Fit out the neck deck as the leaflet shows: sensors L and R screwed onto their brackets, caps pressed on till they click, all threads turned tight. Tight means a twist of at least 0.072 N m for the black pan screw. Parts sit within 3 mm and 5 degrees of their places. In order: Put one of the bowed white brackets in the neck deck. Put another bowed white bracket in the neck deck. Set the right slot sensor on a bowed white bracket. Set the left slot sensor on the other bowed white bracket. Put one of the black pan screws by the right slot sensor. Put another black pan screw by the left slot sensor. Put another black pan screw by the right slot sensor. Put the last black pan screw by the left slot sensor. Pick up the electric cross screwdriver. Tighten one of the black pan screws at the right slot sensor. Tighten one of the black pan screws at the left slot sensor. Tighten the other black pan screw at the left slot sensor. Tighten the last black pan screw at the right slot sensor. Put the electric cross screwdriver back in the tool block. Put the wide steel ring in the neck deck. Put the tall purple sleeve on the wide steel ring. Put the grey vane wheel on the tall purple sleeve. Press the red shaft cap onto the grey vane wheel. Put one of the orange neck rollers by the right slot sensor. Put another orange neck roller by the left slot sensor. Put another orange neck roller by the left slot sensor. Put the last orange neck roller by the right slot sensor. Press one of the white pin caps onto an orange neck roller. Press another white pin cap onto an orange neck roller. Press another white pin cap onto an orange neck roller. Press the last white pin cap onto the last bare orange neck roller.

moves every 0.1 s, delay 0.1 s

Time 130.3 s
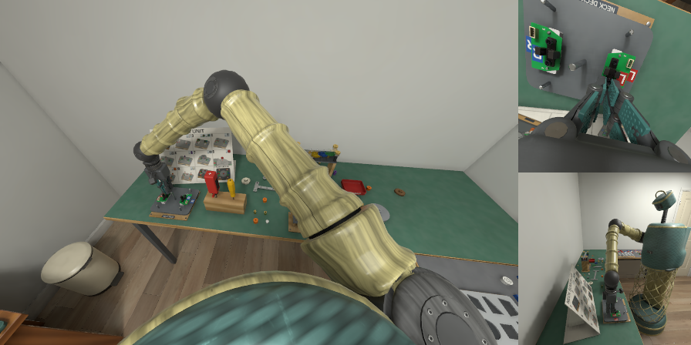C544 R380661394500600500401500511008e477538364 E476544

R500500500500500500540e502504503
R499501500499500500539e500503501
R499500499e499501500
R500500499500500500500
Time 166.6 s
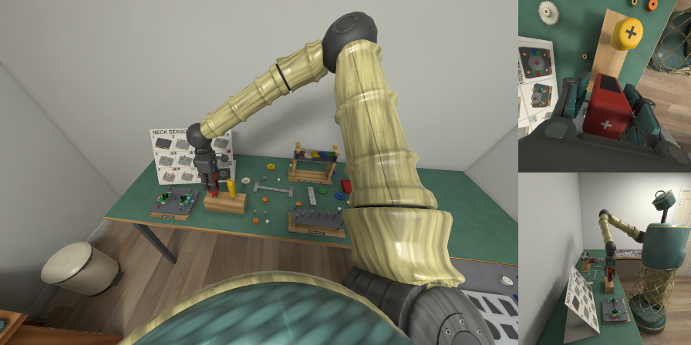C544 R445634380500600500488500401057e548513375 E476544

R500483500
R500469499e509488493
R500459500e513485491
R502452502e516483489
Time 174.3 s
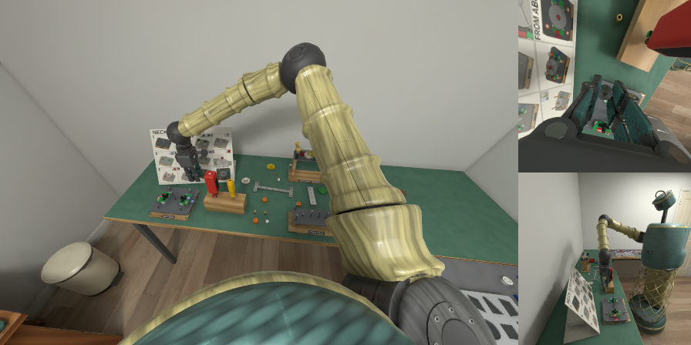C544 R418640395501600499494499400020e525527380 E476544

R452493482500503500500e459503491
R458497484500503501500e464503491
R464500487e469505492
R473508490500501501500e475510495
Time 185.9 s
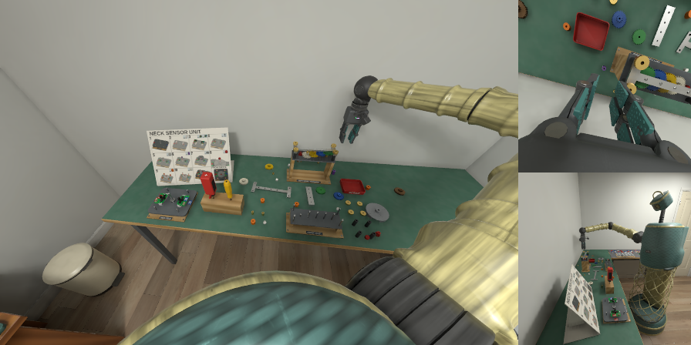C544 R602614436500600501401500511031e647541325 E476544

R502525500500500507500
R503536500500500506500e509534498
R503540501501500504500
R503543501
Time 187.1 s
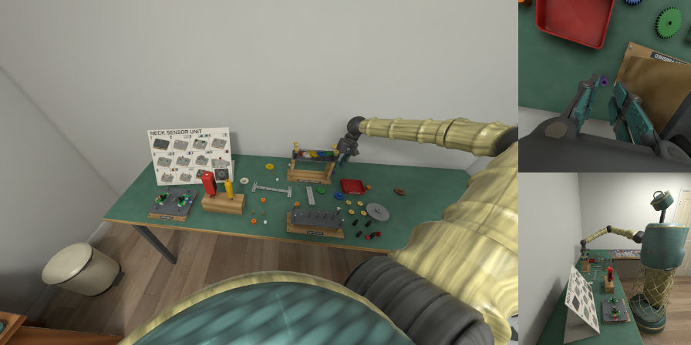C544 R604657437491600500401491511027e648554331 E476544

R497509498
R497503498
hold
hold
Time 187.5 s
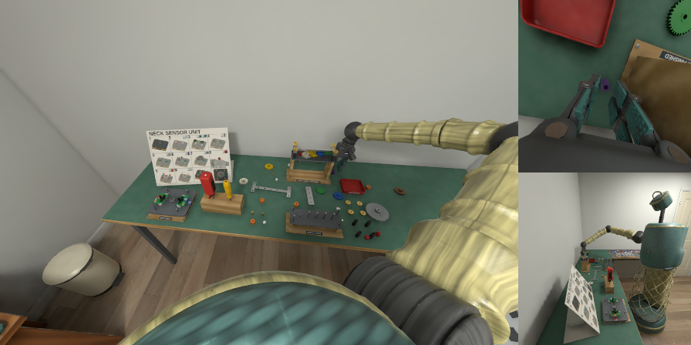C544 R603663436491600501401491511027e644553332 E476544

hold
R498500498
hold
R499501498
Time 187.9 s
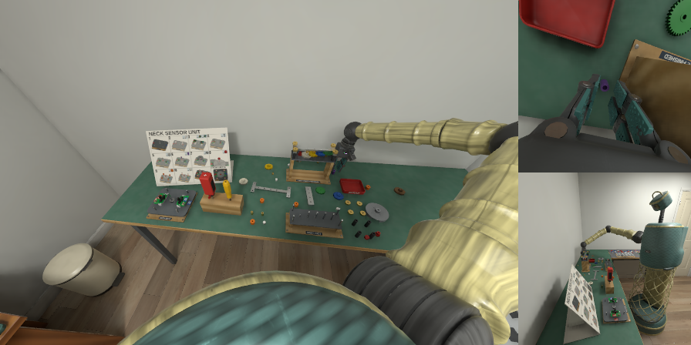C544 R602663436492600501401491511027e644553332 E476544

R499508497
R498516496e496511509
R499517497e496510508
R500514498
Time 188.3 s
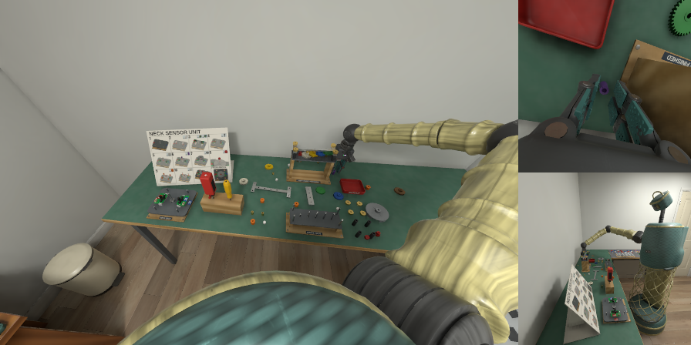C544 R602667436492600501401492511027e644554333 E476544

hold
R500502498
hold
hold
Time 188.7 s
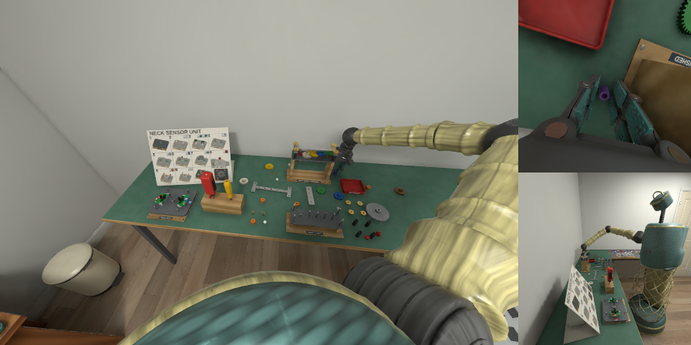C544 R603670436492600501401492511027e644554335 E476544

hold
hold
R500500499
R501500499
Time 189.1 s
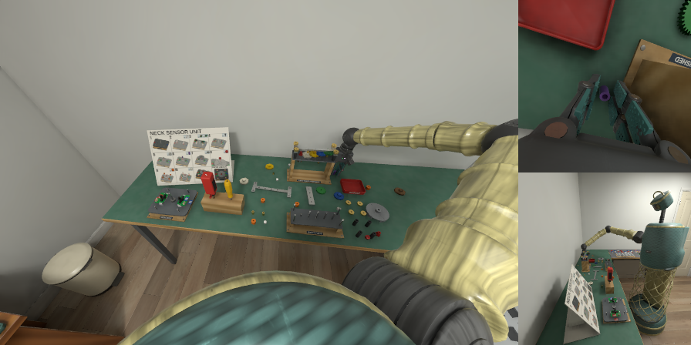C544 R603670436492600501401491511027e644554335 E476544

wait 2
R499500498
hold
R499500498500500500474
hold
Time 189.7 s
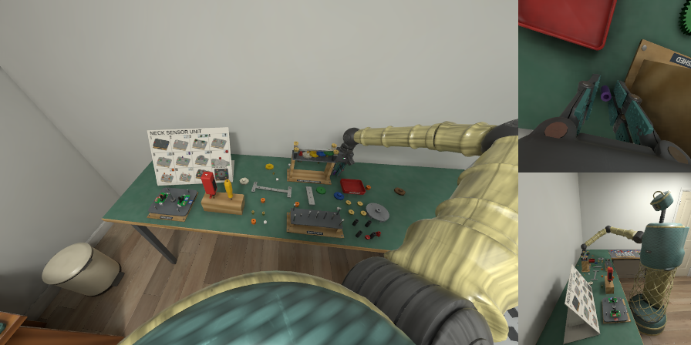C544 R604670436491600501401491511027e645555335 E476544

hold
hold
hold
hold
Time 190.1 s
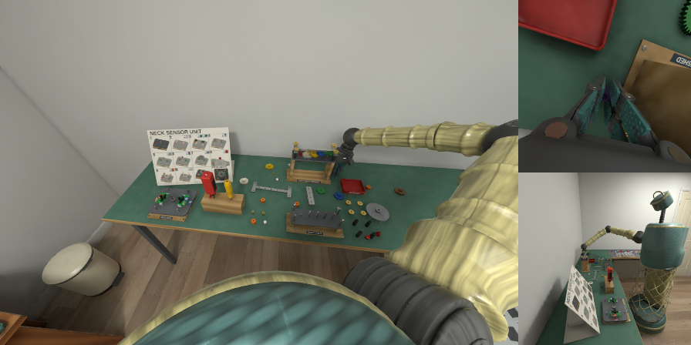C544 R604670436491600501401491511011e644555335 E476544

hold
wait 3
R498499498
hold
hold
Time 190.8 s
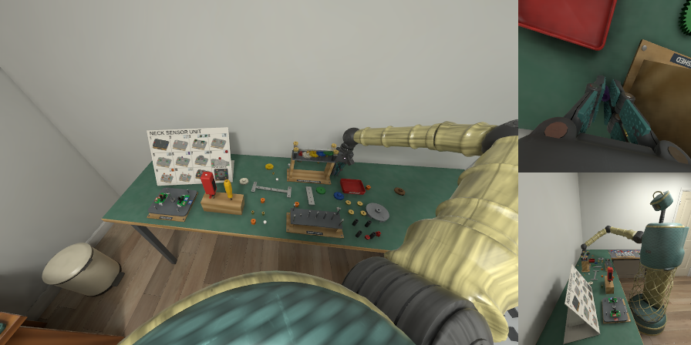C544 R603670436491600501401491511010e644555334 E476544

hold
R499486499
R499471499
R498460499e509503488
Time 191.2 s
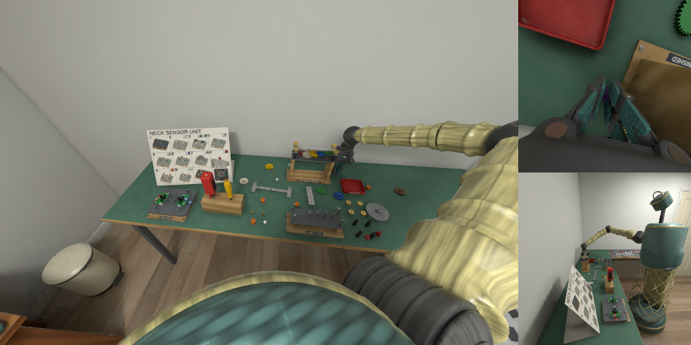C544 R603666436491600501401491511010e645554333 E476544

R498458498e509507489
R498458498499500500500
R499457498
R498456499e504501494
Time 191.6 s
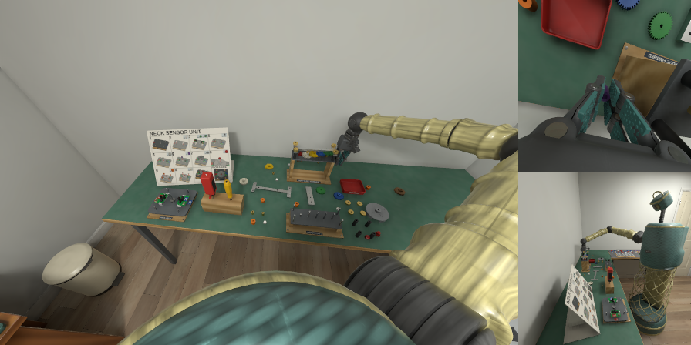C544 R603649436491600501401491511010e649556327 E476544

R498457498
R498458498e503503496
R498457499e504511496
R498457499e504519498
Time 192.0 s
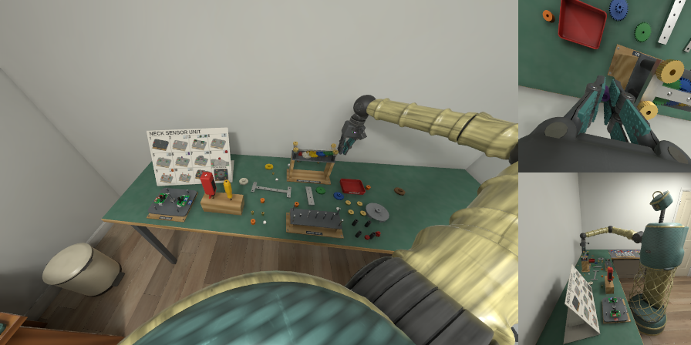C544 R602630436491600501401491511010e651555324 E476544

R496461498e502515500
R480475494e499507503
R460489490e496502507
R448498487e494496509
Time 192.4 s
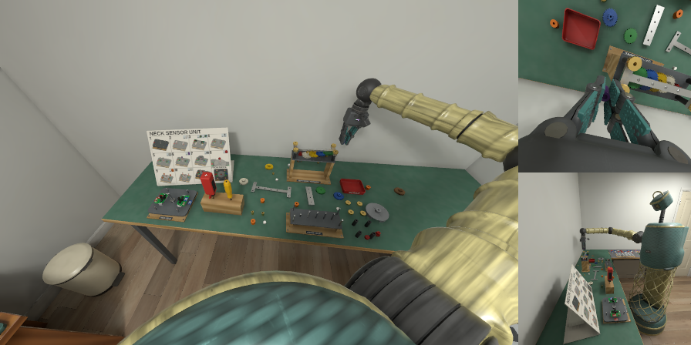C544 R597616434492600501401491511010e652560323 E476544

R444499487e492491511
R443499486e490485512
R443499486
R444499486
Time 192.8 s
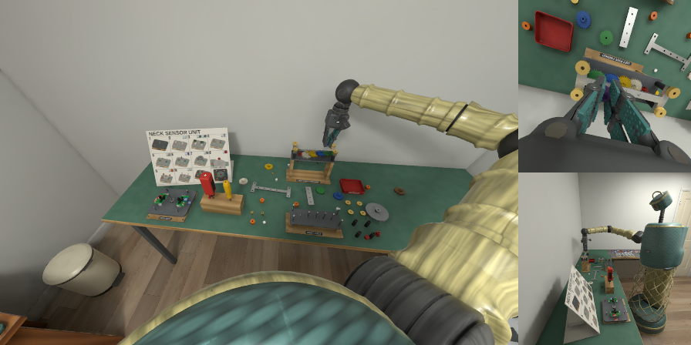C544 R574616428492600501401492511010e646553328 E476544

R444500487
R445501487
R446500488e482484516
R448501489e480482516
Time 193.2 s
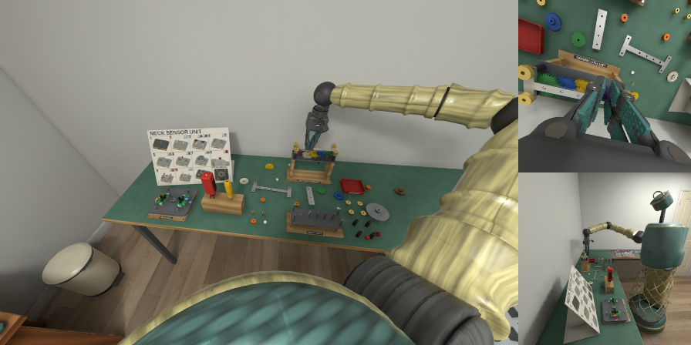C544 R552615423493600501401492511010e640540337 E476544

R449502489e476478517
R450503489e473478518
R451505489e470480519
R453505491e467481520
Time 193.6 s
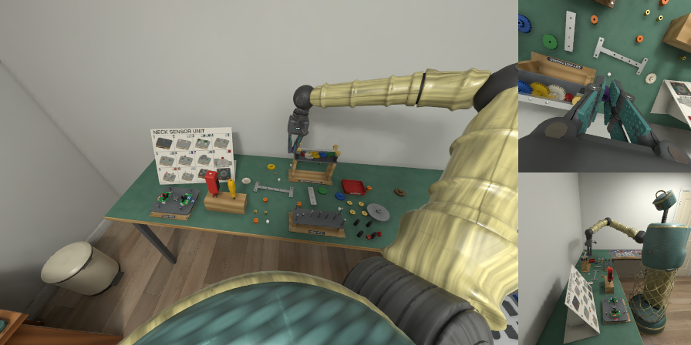C544 R532615419493600501401493511010e632529348 E476544

R450503490e465482520
R445500487e462482520
R443500486e459482520
R443500486e458484519
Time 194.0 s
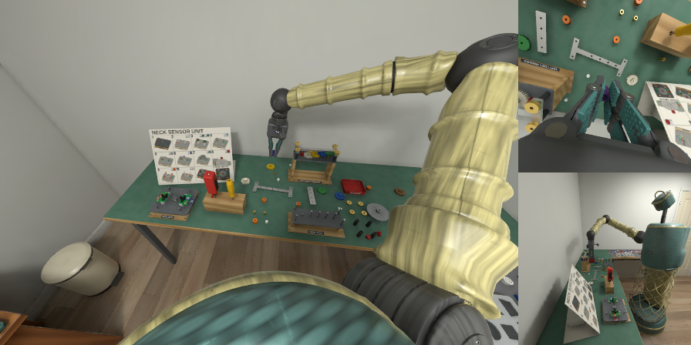C544 R509617413492600500401492511010e615520356 E476544

R445501487e457486518
R447502489e456488517
R447501489e454489515
R445501487e453490514
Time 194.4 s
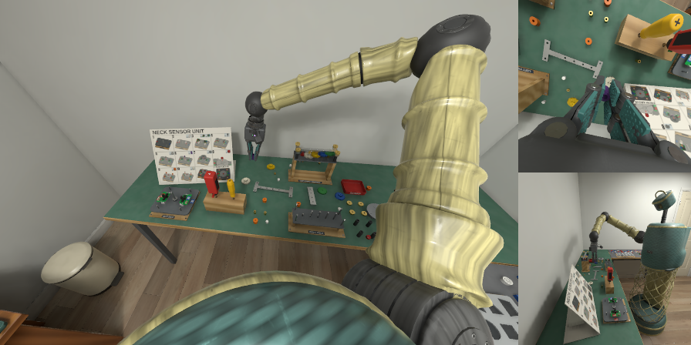C544 R487618408492600500401492511010e596514364 E476544

R444500487e452491513
R445501488e451493512
R446502488e451495510
R446503487e451496508
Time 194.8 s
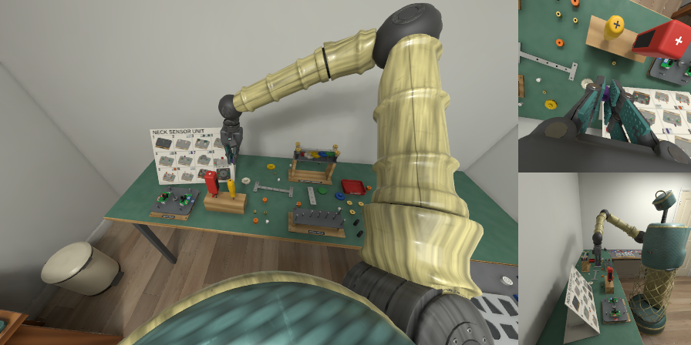C544 R463618402492600500401492511010e575510370 E476544

R446503488e451497506
R446504487501500500500e450500506
R446506488e450503505
R447510488e450505503
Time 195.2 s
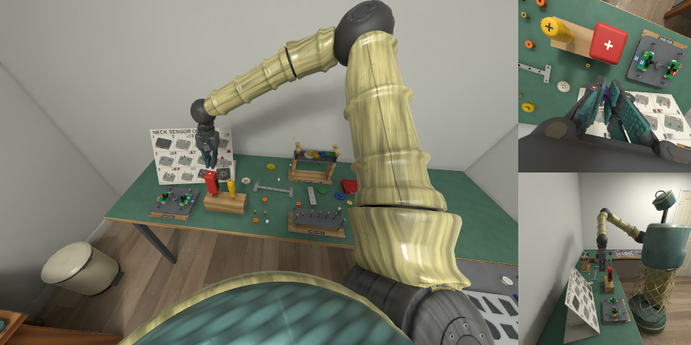C544 R440620396492600501401492511010e553509373 E476544

R448512488e450507502
R447513487e451510501
R448515488e451512500
R450517488e452515499
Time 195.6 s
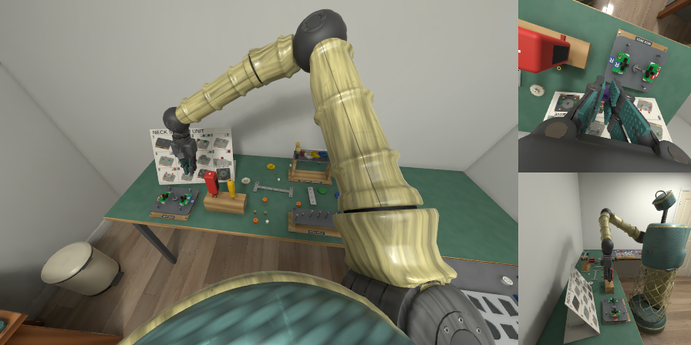C544 R418625391492600500401492511010e531512374 E476544

R452516489e454515497
R457517490e459515496
R464518492e466515497
R473522494e473517499
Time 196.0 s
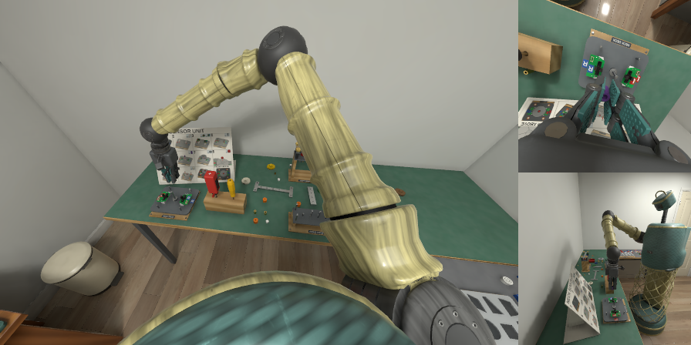C544 R398633386492600500401492511010e511519373 E476544

R481526496
R490527498
R496523499
R499516500
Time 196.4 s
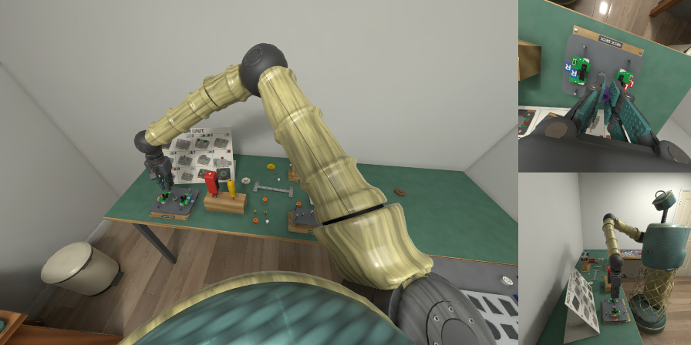C544 R391644384492600500401492511010e500526372 E476544

R500509500
R500504500
R500502500
R501501500
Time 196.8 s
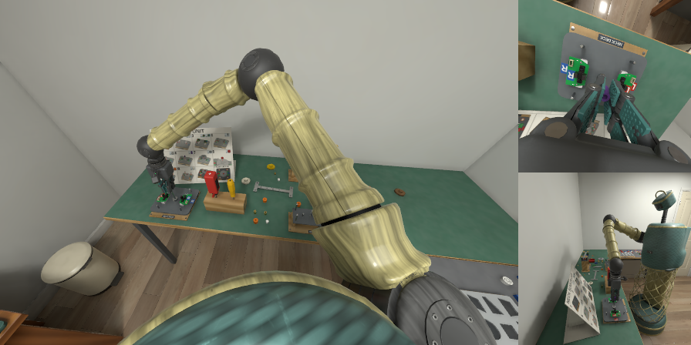C544 R391648384492600501401492511010e498529372 E476544

hold
R500500500
Re503503502
hold
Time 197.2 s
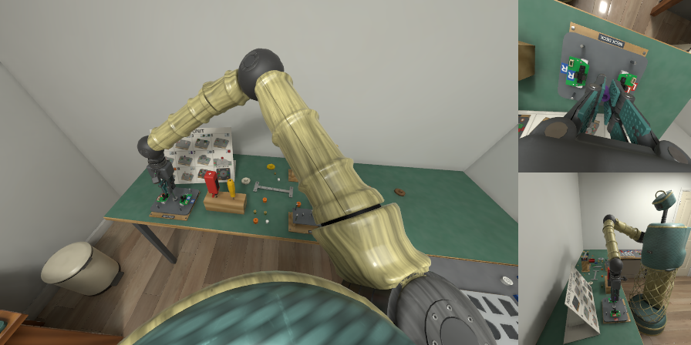C544 R391648384492600501401492511010e498529372 E476544

hold
hold
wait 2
R500500500
R501500501
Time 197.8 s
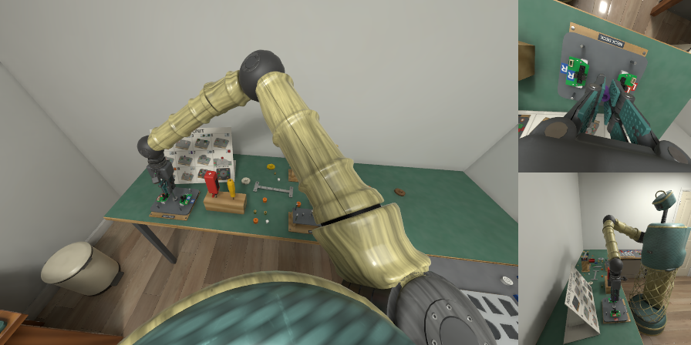C544 R391648384492600501401492511010e499529373 E476544

R501500501
hold
hold
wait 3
R500500500500500499500
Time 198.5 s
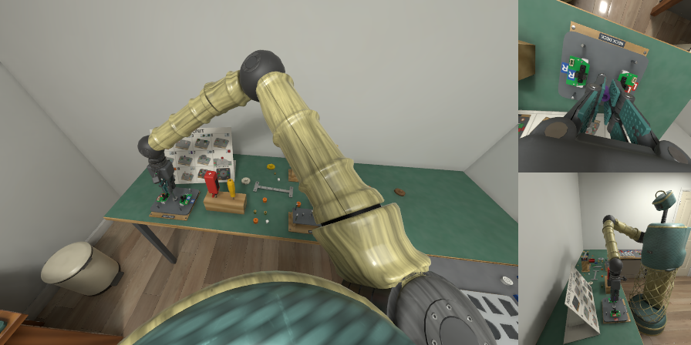C544 R391648384492600501401492511010e499529373 E476544

R499501499500500497500
R498501499500500496500
R499501499500500496500
R500501499499500496500
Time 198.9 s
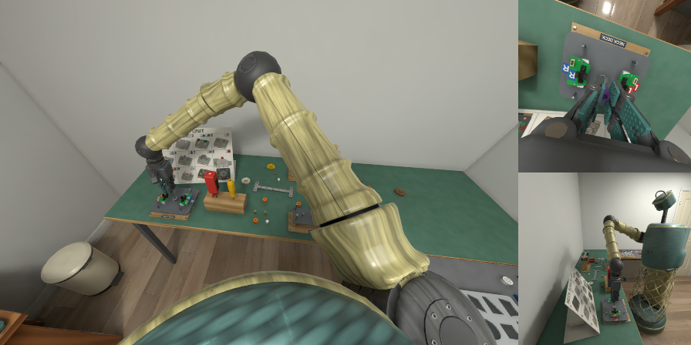C544 R391648384496600501401496511010e497530372 E476544

R500500500499500497500
R500500500500500498500
hold
hold
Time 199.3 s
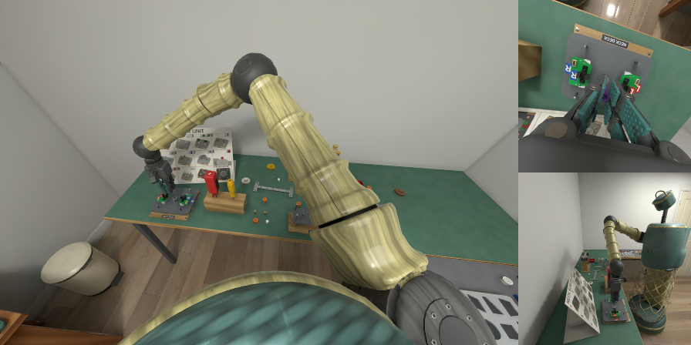C544 R391648384500600500401500511010e494531371 E476544

hold
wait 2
R501501500
R501502500
R500503500
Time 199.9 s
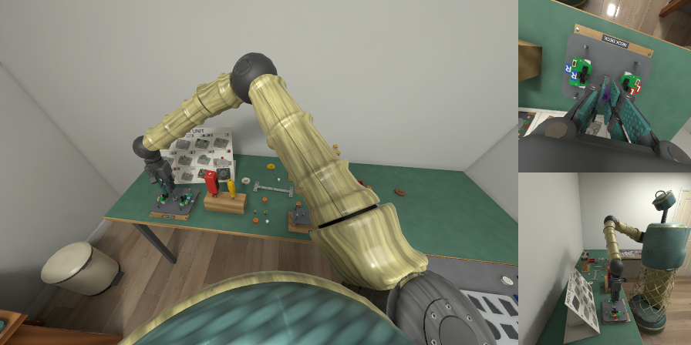C544 R391649384500600500401500511010e494531371 E476544

R500503500
R500504500
R500504499
R500504499
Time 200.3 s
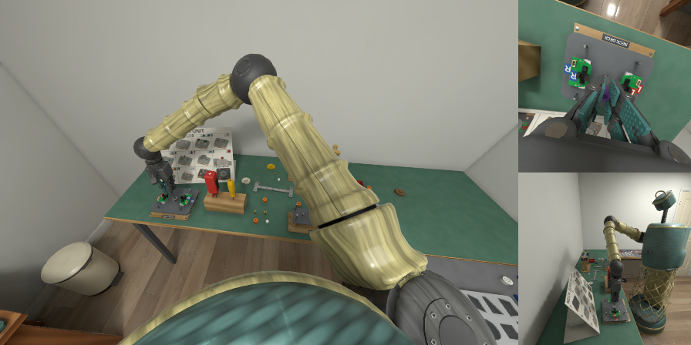C544 R391650385500600500401500511010e494531372 E476544

hold
hold
hold
R500508499
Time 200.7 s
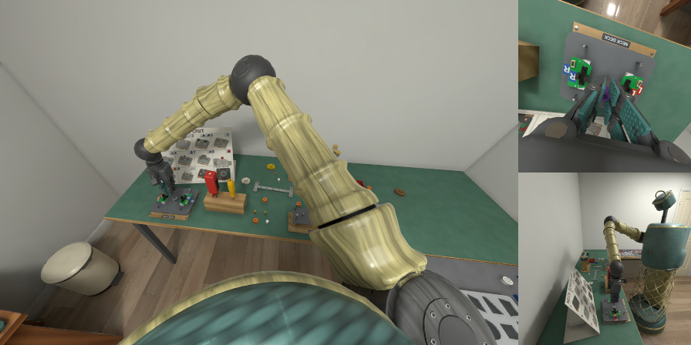C544 R391651384500600500401500511010e493532371 E476544

R500516499
R500521499e497515504
R500520499
R501517499
